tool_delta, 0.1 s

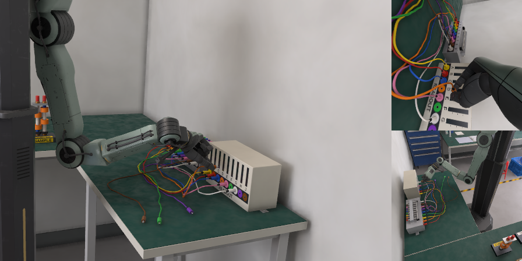R 94 545 1600, 74 66 12, -7 -10 99, 0, tips 19 44 148, 22 68 150, 8 54 76, -13 52 67. Base. Camera 663, 2 26 97, 100 -8 0

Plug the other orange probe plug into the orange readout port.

R520506516485503481500t505531487i506469486r500500501 B500500500
